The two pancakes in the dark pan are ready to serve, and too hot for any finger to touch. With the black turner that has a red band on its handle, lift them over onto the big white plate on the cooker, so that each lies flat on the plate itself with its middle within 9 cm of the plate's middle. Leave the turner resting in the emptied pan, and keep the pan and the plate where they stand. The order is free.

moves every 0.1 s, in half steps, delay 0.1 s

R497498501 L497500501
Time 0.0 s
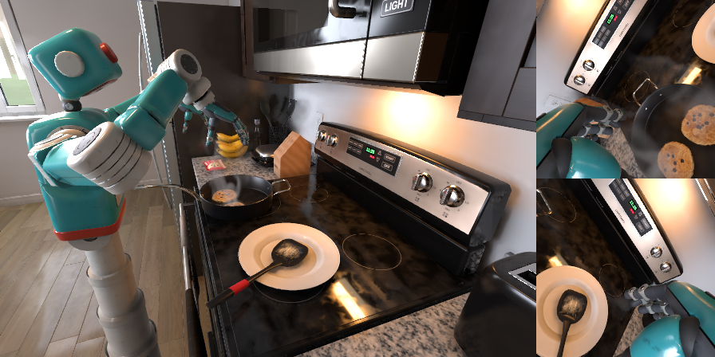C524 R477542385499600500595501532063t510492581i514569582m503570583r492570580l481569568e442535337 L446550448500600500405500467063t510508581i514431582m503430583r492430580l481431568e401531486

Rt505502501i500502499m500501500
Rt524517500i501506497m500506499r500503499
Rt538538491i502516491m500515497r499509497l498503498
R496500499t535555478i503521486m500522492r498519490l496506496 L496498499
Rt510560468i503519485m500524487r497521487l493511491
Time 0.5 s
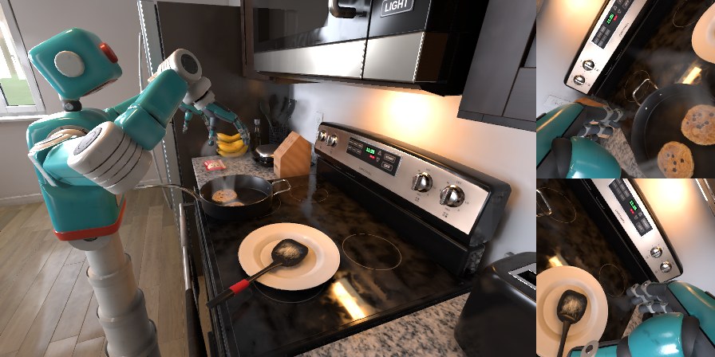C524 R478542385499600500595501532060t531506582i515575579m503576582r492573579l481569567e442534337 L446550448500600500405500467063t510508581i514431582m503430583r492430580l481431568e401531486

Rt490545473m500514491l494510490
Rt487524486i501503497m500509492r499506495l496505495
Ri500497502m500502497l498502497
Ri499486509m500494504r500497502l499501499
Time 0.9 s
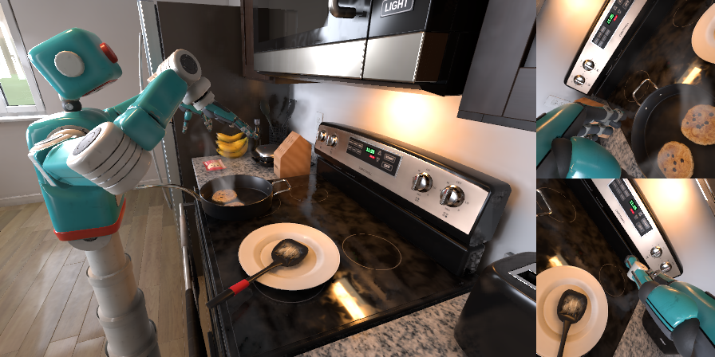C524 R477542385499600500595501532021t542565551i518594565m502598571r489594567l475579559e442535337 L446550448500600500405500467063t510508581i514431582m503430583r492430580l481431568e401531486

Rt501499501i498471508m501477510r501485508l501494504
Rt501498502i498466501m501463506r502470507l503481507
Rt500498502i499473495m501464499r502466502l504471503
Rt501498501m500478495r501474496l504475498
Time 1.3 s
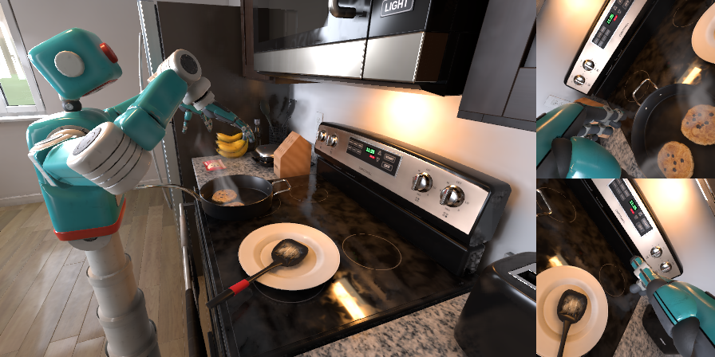C524 R477542385499600500595501532000t541566551i516566575m503578579r490579575l475572564e442535337 L446550448500600500405500467063t510508581i514431582m503430583r492430580l481431568e401531486

Rt502498501m500491496
Ri500499500r500494497
Rl500497498
R498498503502500501500
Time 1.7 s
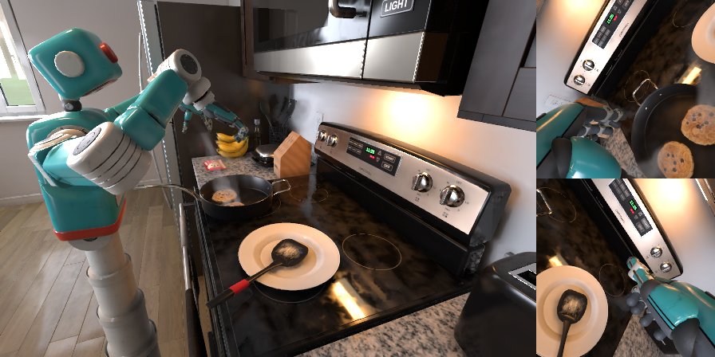C524 R477542385499600500595501532000t542563552i515553569m503556573r491552571l479547562e442535337 L446550448500600500405500467063t510508581i514431582m503430583r492430580l481431568e401531486

R495500514508498503500
R490504532520496506500
R483506554533496512500
R475506573549496521500
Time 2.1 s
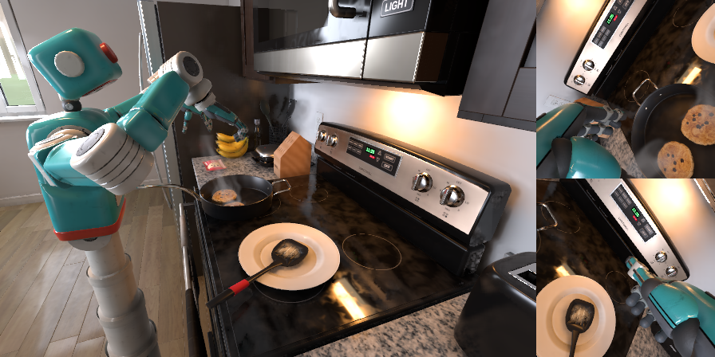C524 R477543389496599509594501534000t543563553i515553569m503556573r491551570l479545560e443535337 L446550448500600500405500467063t510508581i514431582m503430583r492430580l481431568e401531486

R465500587562494533500e518528520
R453492598575494546500e520536523
R445478600586498563500e521544526
R439460594592498582500e516552526
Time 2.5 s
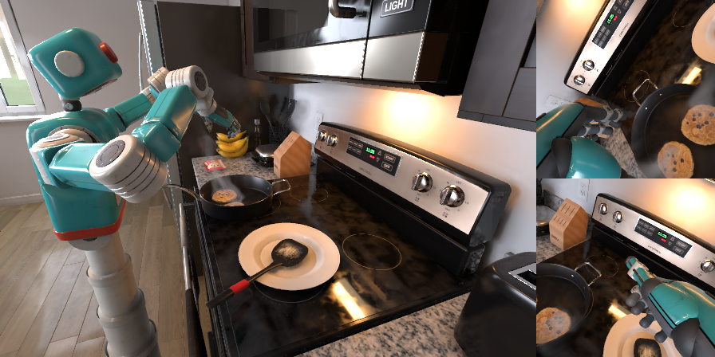C524 R469542409470580552592509539000t543563553i515553569m503556573r491551570l479545560e446540341 L446550448500600500405500467063t510508581i514431582m503430583r492430580l481431568e401531486

R440438578598498602500e514562526
R450420553600498623500e508572527
R474408521601494640500e501580527
R506408487599486654500e492584526
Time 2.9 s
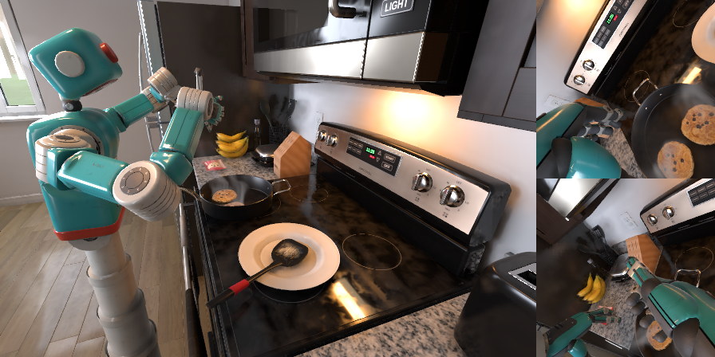C524 R457526424440490580571541558000t543563553i515553569m503556573r491551570l479545560e449552346 L446550448500600500405500467063t510508581i514431582m503430583r492430580l481431568e401531486

R542424451599480664500e482588524
R578454420602474668500e471592521
R605494395604470667500e458592520
R619542378609470663500
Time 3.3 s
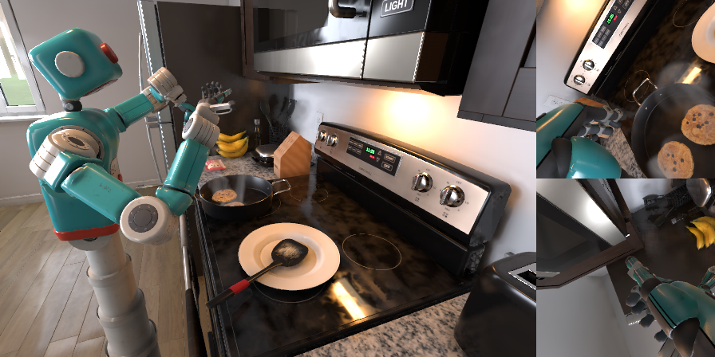C524 R470511412504405530506530595000t543563553i515553569m503556573r491551570l479545560e445570350 L446550448500600500405500467063t510508581i514431582m503430583r492430580l481431568e401531486

R617592366615472655500
R601638365621478642500e429576512
R574670369622488631500
R541686375619500617500e422552505
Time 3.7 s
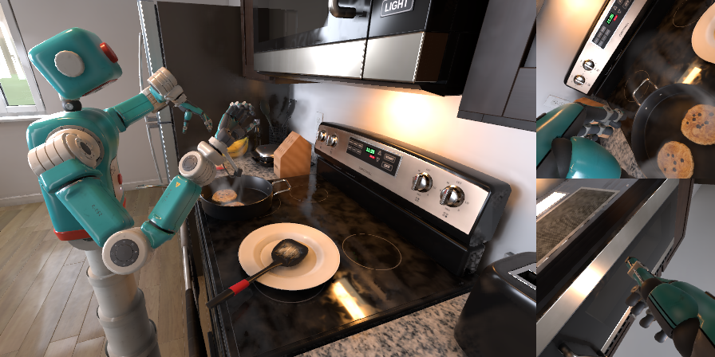C524 R496534383589462475500445584000t543563553i515553569m503556573r491551570l479545560e432587351 L446550448500600500405500467063t510508581i514431582m503430583r492430580l481431568e401531486

R508690387614512603500e421542502
R479680402604522589500e427532501
R458662416593530577500e432522500
R445640431580532564500e440514500
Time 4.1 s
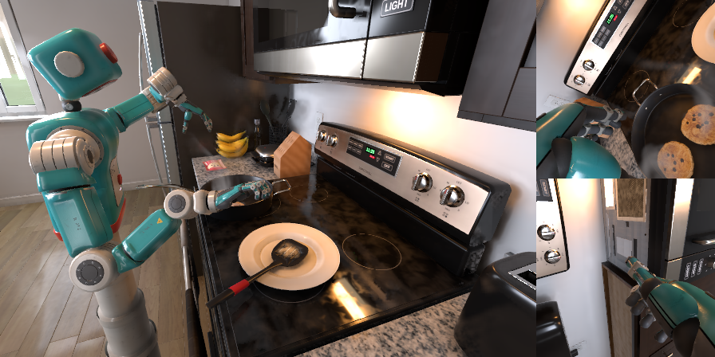C524 R496574361581551473557421521000t543563553i515553569m503556573r491551570l479545560e415596351 L446550448500600500405500467063t510508581i514431582m503430583r492430580l481431568e401531486

R440614445565532551500e447508500
R443588456550530541500e458504501
R454562469535524531500e471502500
R467538480523516520500e483500500
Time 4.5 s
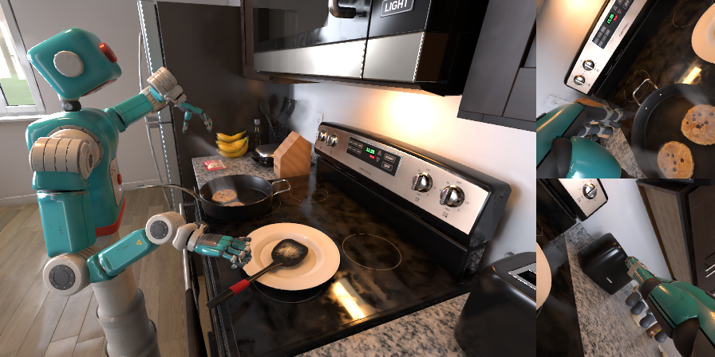C524 R484597350552584489581446475000t543563553i515553569m503556573r491551570l479545560e403598351 L446550448500600500405500467063t510508581i514431582m503430583r492430580l481431568e401531486

R482518490510508509500e494500501
hold
hold
hold
hold
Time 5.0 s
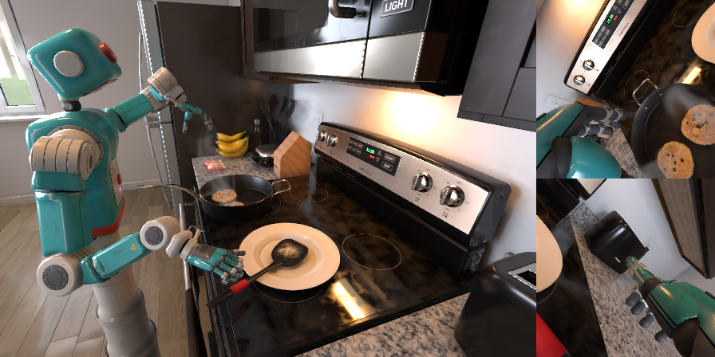C524 R481601348546588492582454467000t543563553i515553569m503556573r491551570l479545560e400598351 L446550448500600500405500467063t510508581i514431582m503430583r492430580l481431568e401531486

hold
R496496499
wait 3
R499530502
R502560504
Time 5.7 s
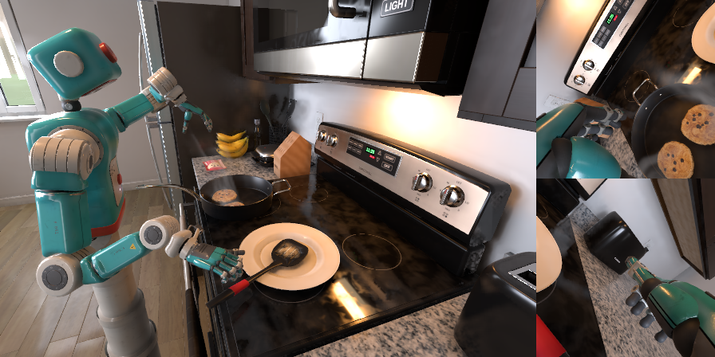C524 R481601348546588492582454467000t543563553i515553569m503556573r491551570l479545560e400598351 L446550448500600500405500467063t510508581i514431582m503430583r492430580l481431568e401531486

R504576505e490506518
R504574505e496502507
R499562504e498502506
R498548503e499502504
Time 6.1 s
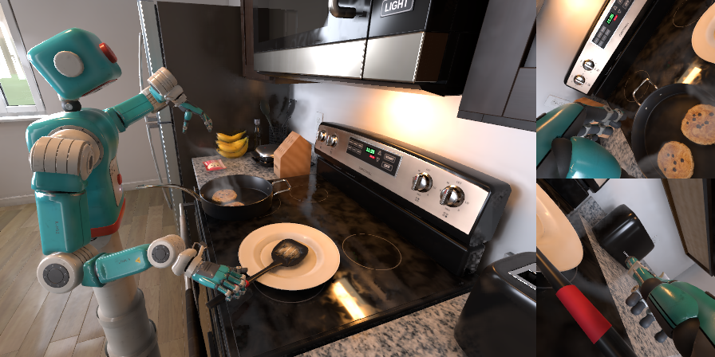C524 R482615349546588492582454467000t543563553i515553569m503556573r491551570l479545560e397599353 L446550448500600500405500467063t510508581i514431582m503430583r492430580l481431568e401531486

R495532504e499500502
R493518503e498498499
Re501500498
hold
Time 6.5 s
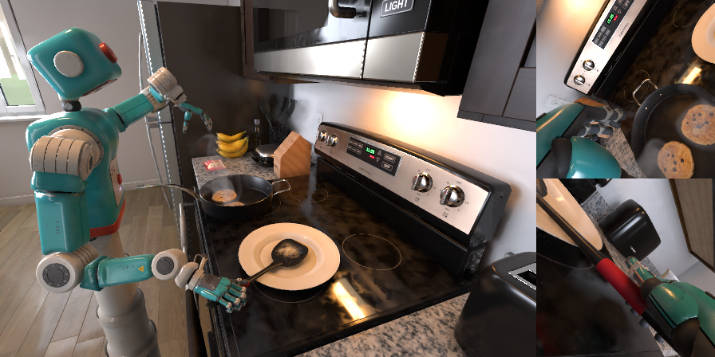C524 R481623350547588492582454467000t543563553i515553569m503556573r491551570l479545560e396599354 L446550448500600500405500467063t510508581i514431582m503430583r492430580l481431568e401531486

hold
hold
Ri500491504m499490505r500491504l499492504
Rr500489503l501489497
Ri499486493m500484494r501485492l502488493
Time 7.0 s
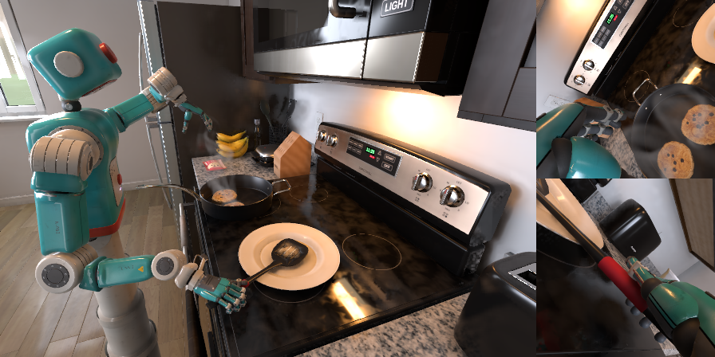C524 R481623350546588492582454467000t543563553i515552570m503554574r491550571l478544561e396599354 L446550448500600500405500467063t510508581i514431582m503430583r492430580l481431568e401531486

Ri499485491m501483490r502485490l504489492
Ri499486490m501484489r502486489l503492490
Ri499490489m500488487r501490488l503494490
Ri499492488m500490486r501492487l502495489
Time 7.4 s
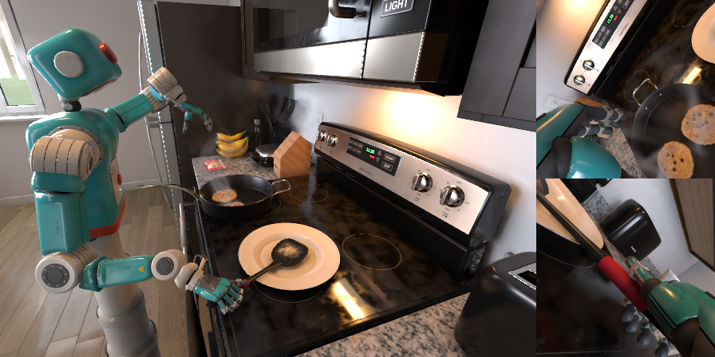C524 R481623350546588492582454467000t543563553i515534564m504534568r492532564l482530554e396599354 L446550448500600500405500467063t510508581i514431582m503430583r492430580l481431568e401531486

Ri499493487m500492485r501494486l501497490
Ri499496488m500495486r501496487l501498490
Ri500499490m500499489r500499488l501499492
Ri500502493m500502492r500502492
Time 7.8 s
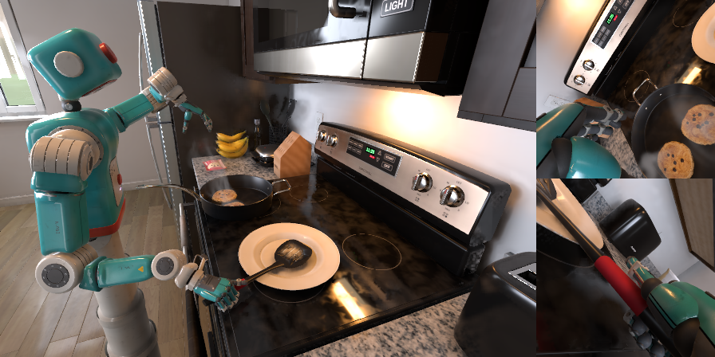C524 R481623350546588492582454467000t543563553i513525549m503523551r494523548l484525540e396599354 L446550448500600500405500467063t510508581i514431582m503430583r492430580l481431568e401531486

Ri500502493m500504495r500503495l501500497
Ri500503493l500501497
R497486501496498502500i500502493m500503497r500503497l500501497
R497466501492496509500i500503493m500504496r499503496
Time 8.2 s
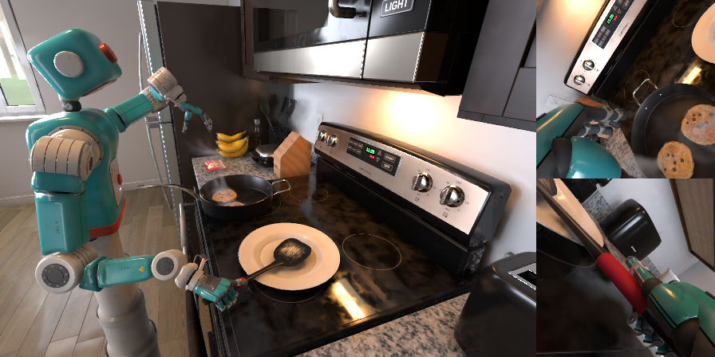C524 R481623350546588492582454467000t543563552i513525545m503526543r494525540l485524536e396599354 L446550448500600500405500467063t510508581i514431582m503430583r492430580l481431568e401531486

R498446506487490515500m500504496r499503496
R500434510485486522500i501503493m500504496r499502496l499500498
R503434517484480523500
R504438522485478522500
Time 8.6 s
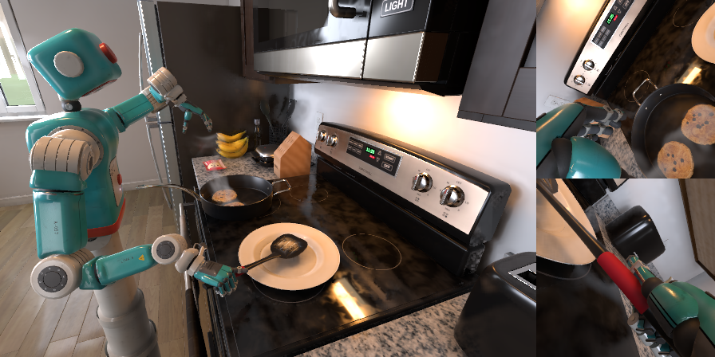C524 R481613351538592487589460476000t543564551i513526544m503527542r493526539l484525535e400597347 L446550448500600500405500467063t510508581i514431582m503430583r492430580l481431568e401531486

R506446523487478520500i500502498m500499500r501499501l501500501
R506454523489482517500i500504497l501500503
R503468517493488510500m501498501r502499502
R500484507m501499499r501499500l501501503
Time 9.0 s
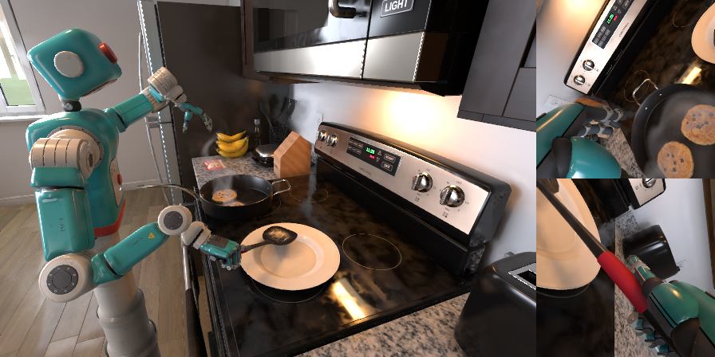C524 R482602356526595482596472494000t543564551i513526545m503526543r494525540l484524536e410593342 L446550448500600500405500467063t510508581i514431582m503430583r492430580l481431568e401531486

Ri501503494m501500498r501500499l500501500
R497498501500500500500i501502493m500502497r499501497l500500499
R497498501
hold
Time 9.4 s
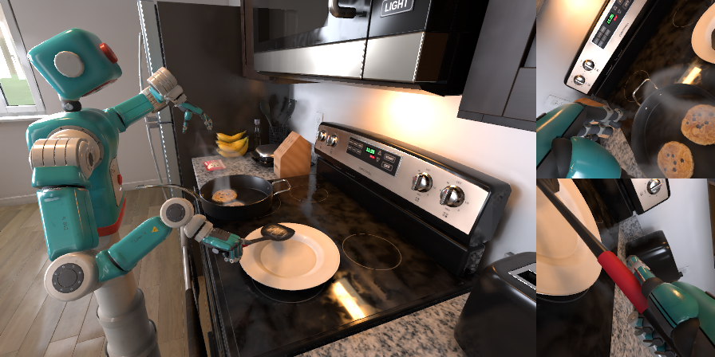C524 R483601356525595481597474496000t543564551i513527544m504526543r495524540l485525538e412592341 L446550448500600500405500467063t510508581i514431582m503430583r492430580l481431568e401531486

R499496502500498500500i500503496m499501499r499501499l500500499
R499484512497490501500i500504495m499502499
R502470523496480502500r499502499
R504456534493470503500i500503494l499500499
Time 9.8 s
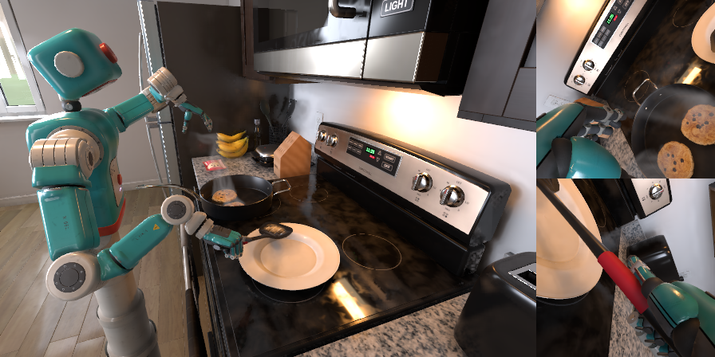C524 R483599358525595481597475502000t543564551i513527544m503527543r493525539l485525536e413592341 L446550448500600500405500467063t510508581i514431582m503430583r492430580l481431568e401531486

R507448543491464503500i501503493m500502498l499500498
R509444552491462503500i501502493m501502497r500501498l498499498
R508446556491462503500
R508450563489462502500
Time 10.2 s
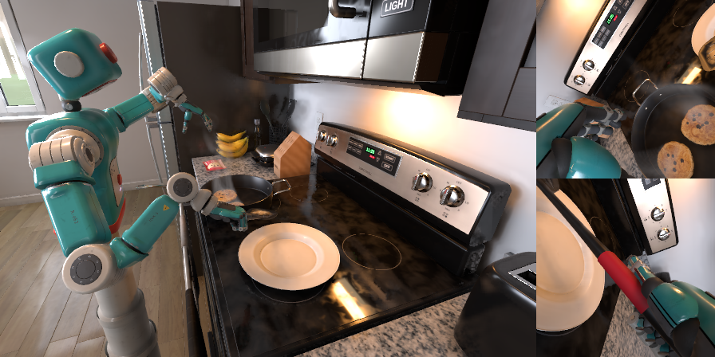C524 R485588368527594481594478527000t543564551i513527544m503527542r493526539l483524535e422588340 L446550448500600500405500467063t510508581i514431582m503430583r492430580l481431568e401531486

R507456568490462500500i500502497m500499500r501499500l502501501
R507468575490462500500i500503496l503502502
R506478581490462500500i500504496r502499500l503502503
R504484587491462499500i501503495m500500498l503502503
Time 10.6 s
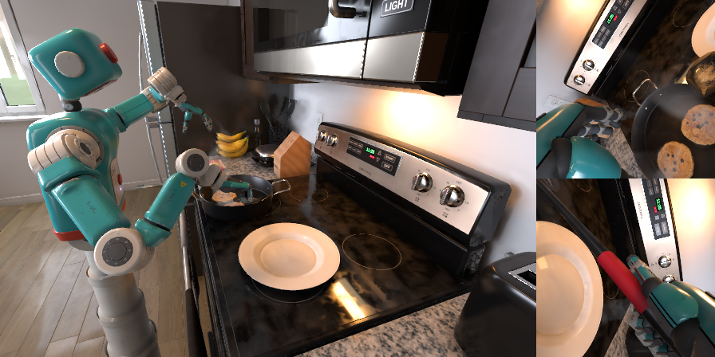C524 R488581382531593482583483553000t543564551i513527545m504526543r494524539l485525536e433583345 L446550448500600500405500467063t510508581i514431582m503430583r492430580l481431568e401531486

R501486592491464499500i501503494m500501497r501500498l501501501
R497488594491464496500i501502493m500502497r499501497l499499499
R494494590491466496500
R491512574489476495500
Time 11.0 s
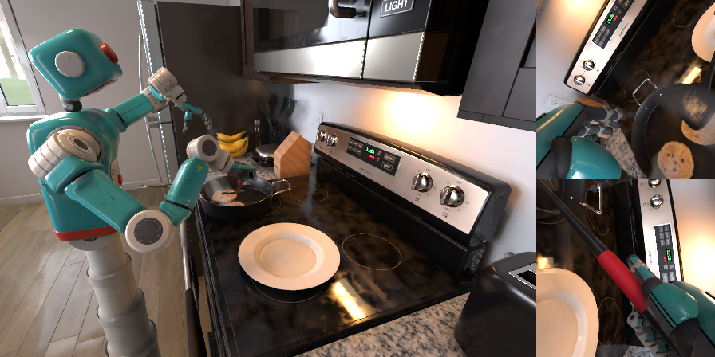C524 R488578401537591484566487574000t543564551i514526544m504526542r494524539l486526538e441580356 L446550448500600500405500467063t510508581i514431582m503430583r492430580l481431568e401531486

R487532554488486497500i500502497m500501500r499501500l499499499
R488546533491494496500i500503496
R490548518495498497500i500504496r499502501
R494546508i500503494m500501499r500502500l499500499
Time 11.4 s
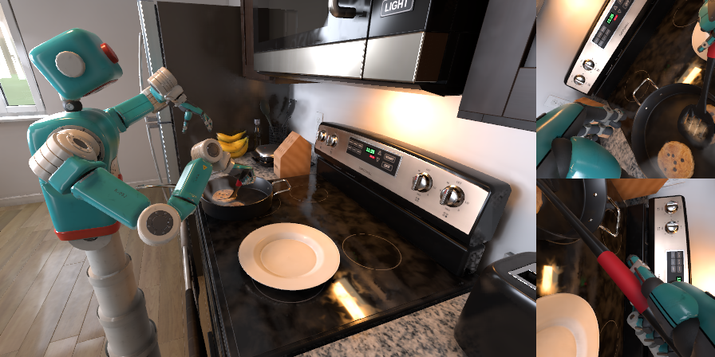C524 R487585412541589480558491581000t543564551i513527545m504527543r493525539l485524537e442581363 L446550449500600500405500467063t510508581i514431582m503430583r492430580l481431568e401531486

R496546507503500502500m500501498r500501499l499500498
R494550508513500506500i501502493m500501497r501500498
R491552513520500509500
R488554521523500508500
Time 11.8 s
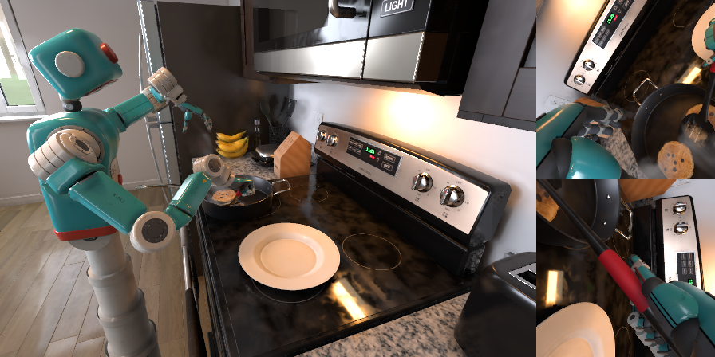C524 R486596414539591485558488580000t543564551i513527544m503527543r493526539l484524535e438585363 L446550449500600500405500467063t510508581i514431582m503430583r492430580l481431568e401531486

R487552527523500508500
R483546532519500508500
R481540538517500507500
R481532543513500506500
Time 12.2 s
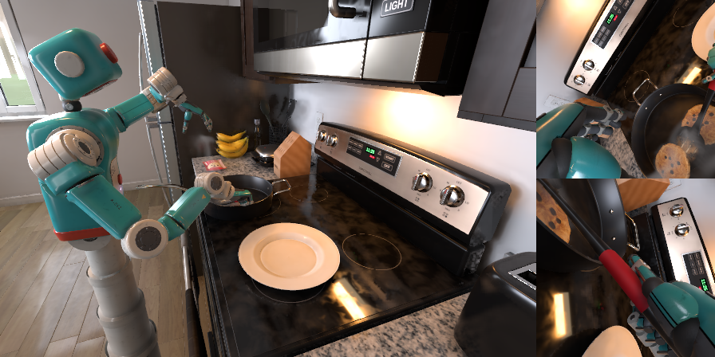C524 R483606421533594500559479578000t543564550i514527544m503526542r494525539l484524535e432590364 L446550448500600500405500467063t510508581i514431582m503430583r492430580l481431568e401531486

R481524543511500505500
R483512532509500504500
R488500521512500503500
R496488507514500505500
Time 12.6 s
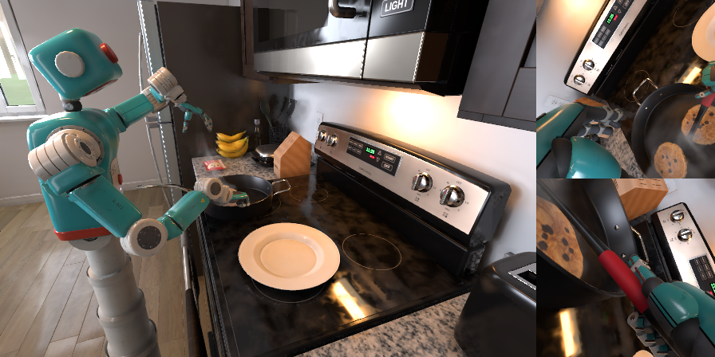C524 R480611429530595508560474575000t543564551i514527544m503526542r494525539l484524535e429592369 L446550449500600500405500467063t510508581i514431582m503430583r492430580l481431568e401531486

R501482491517500507500
R510476478517500507500i500502497m500501500r500499500l501501501
R517474471517500507500i500503496r499499499l501501502
R521472469515500506500i500504495l502501502
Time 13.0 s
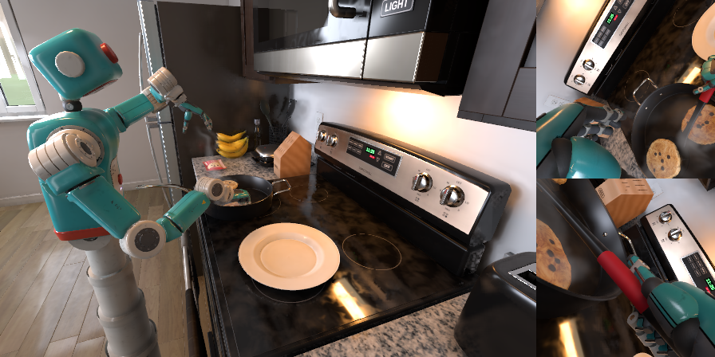C524 R481607427526595519562469572000t543564551i513527544m503526543r494525539l484524536e429592367 L446550449500600500405500467063t510508581i514431582m503430583r492430580l481431568e401531486

R522476471514500505500i500503494r499500498
R512486482m501501498
R503494492i501502493m501501497r501501498l499500499
hold
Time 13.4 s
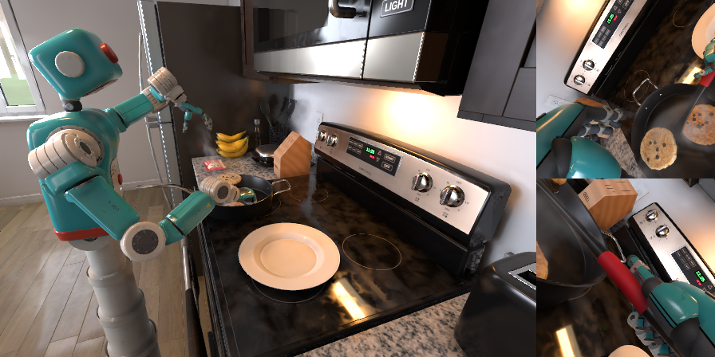C524 R485603423523594526563465570000t543564551i513527544m504527543r493524539l486525537e431590363 L446550448500600500405500467063t510508581i514431582m503430583r492430580l481431568e401531486

hold
Ri500502497m499500500r500501500l499499499
Ri500503496
Ri500504496m498501499l499498498
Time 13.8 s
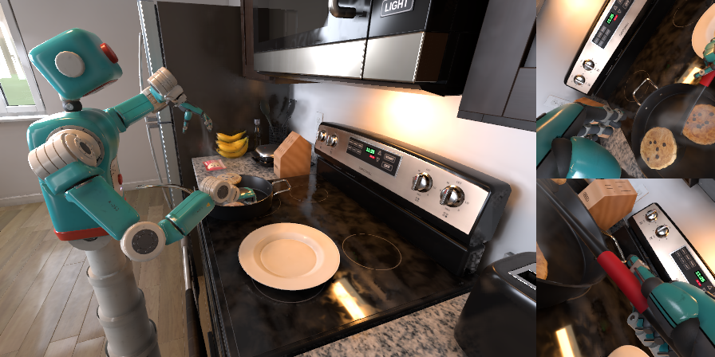C524 R485603423523594526563465570000t543564551i513526544m504526543r494525539l484525536e432590363 L446550449500600500405500467063t510508581i514431582m503430583r492430580l481431568e401531486

R497500498502500501500i501503495m499502498
Ri501503494l500499499
Ri501502493m501502497r500500498l501501500
hold
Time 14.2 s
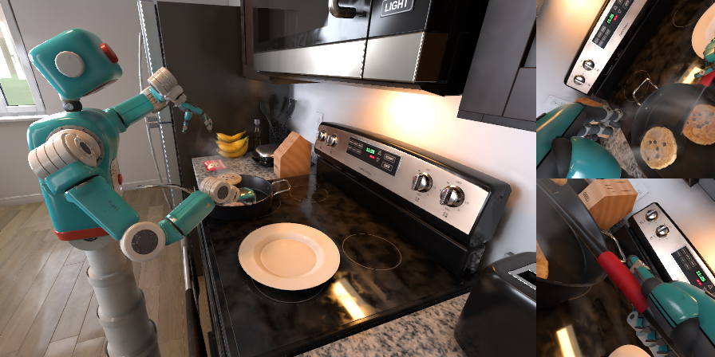C524 R485604423523594526563465570000t543564551i513527545m502527543r493525539l484523535e431590363 L446550449500600500405500467063t510508581i514431582m503430583r492430580l481431568e401531486

hold
R506494466498506499500
R516488434497512498500i500502497m501500500r501500500l500501501
R525482409497516498500i500504496
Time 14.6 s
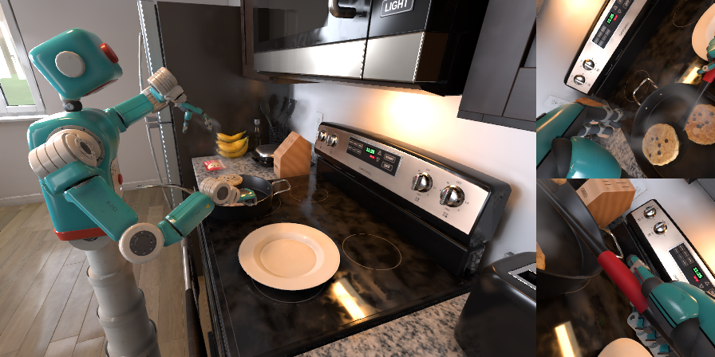C524 R486603419524594524564466569000t543564551i514526544m503527542r493525539l484524535e431590361 L446550449500600500405500467063t510508581i514431582m503430583r492430580l481431568e401531486

R529480396496520499500
R531480390494520498500i500503494m500500498r499501499
R531480393494520498500
R530480395494520498500i501502492m499500497r498501498l500500499
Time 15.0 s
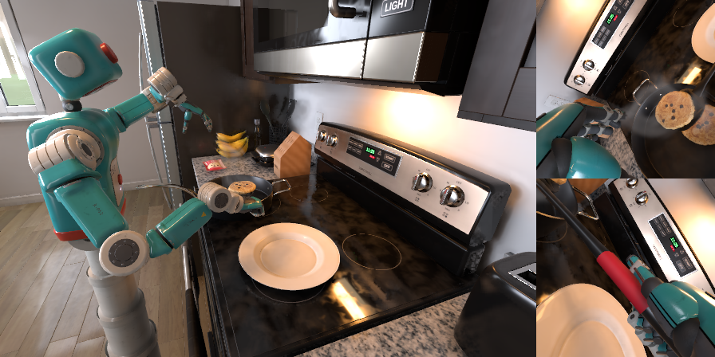C524 R493599397528594517573468561000t543564551i513527545m504526543r494525539l484525537e430587349 L446550448500600500405500468063t510508581i514431582m503430583r492430580l481431568e401531486

R529480399492522497500
R528480401491522499500
R528480405491520499500
R528482413487518498500
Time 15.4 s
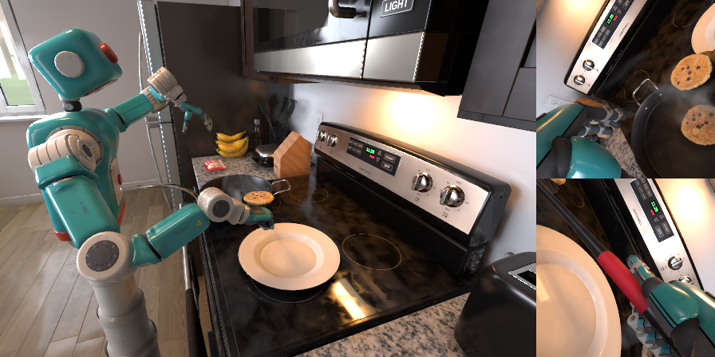C524 R500596376531595507581470551000t543564551i513526544m503526542r492525539l484525536e430582340 L446550448500600500405500467063t510508581i514431582m503430583r492430580l481431568e401531486

R528482420481518499500
R526482426478520500500
R526482433477518502500
R523480448474516502500
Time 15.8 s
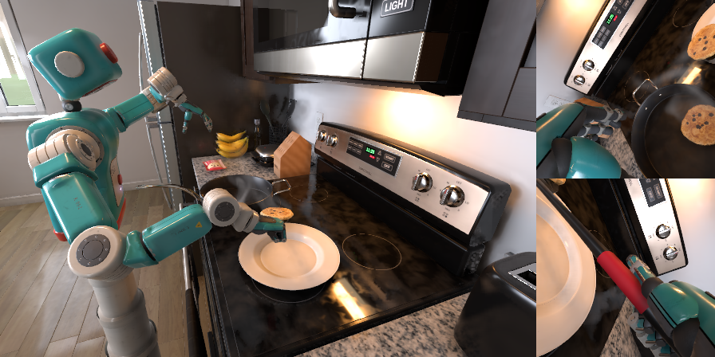C524 R506592359531595490587476543000t543564551i513526544m503526542r492525539l484525536e431576335 L446550448500600500405500467063t510508581i514431582m503430583r492430580l481431568e401531486

R518476466472514503500
R512470496469508503500
R505468518468502505500
R500476514473500504500
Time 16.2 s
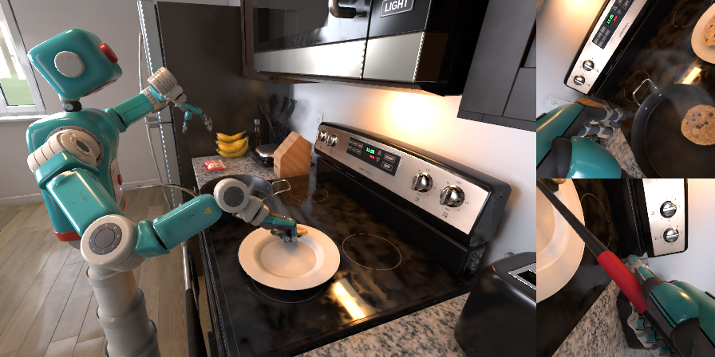C524 R510587353527591467591487540000t543564551i513526544m503526542r492525539l484525536e436572337 L446550448500600500405500467063t510508581i514431582m503430583r492430580l481431568e401531486

R494488494482500502500
R492498473488500499500
R489504459
R488506443
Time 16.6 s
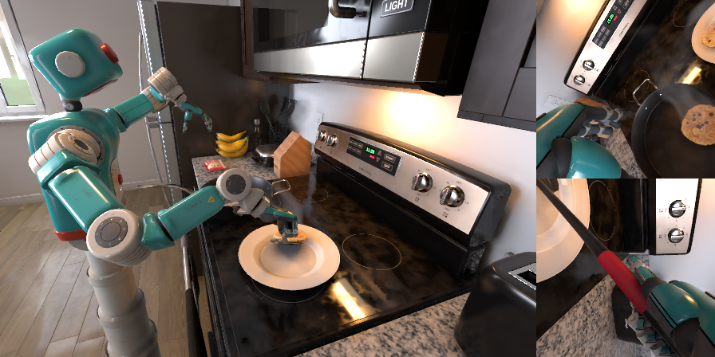C524 R510585350526586456591494542000t543564551i513526544m503526542r492525539l484525536e438570338 L446550448500600500405500467063t510508581i514431582m503430583r492430580l481431568e401531486

R486508435503500499500
R487504431507500500500i500503497m501501500r502500500
R487496433513500499500i500505497m501502500r504500500l500499500
R489486444516500498500m502503500r504500501
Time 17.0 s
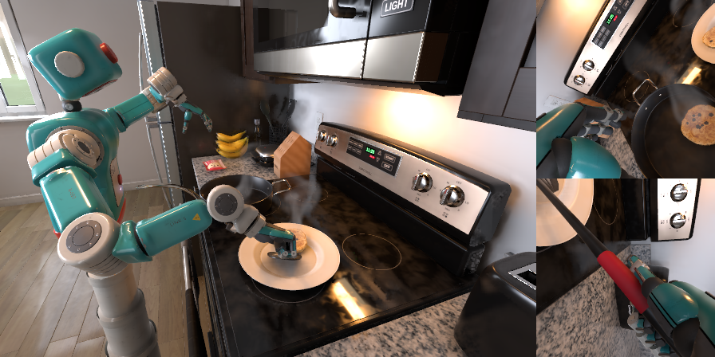C524 R508587337526587459591493542000t543564551i513526544m503526543r493525539l484525536e433568331 L446550448500600500405500467063t510508581i514431582m503430583r492430580l481431568e401531486

R490482462517500497500i501504495r503500500
R492486480511500498500i501503494
Ri502502492m500501497r498501498l500501499
hold
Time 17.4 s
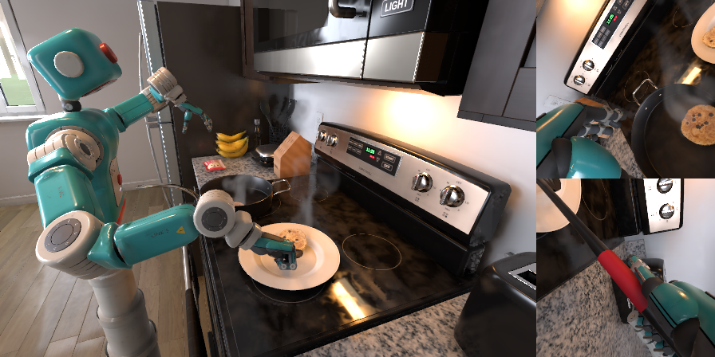C524 R507584330527590467590487541000t543564551i514528545m505528544r496525540l484524536e430565327 L446550448500600500405500468063t510508581i514431582m503430583r492430580l481431568e401531486

hold
hold
Ri499502497m498499499r498500499l500500501
R493496503i498503496
Ri498504495m497499499r497500499
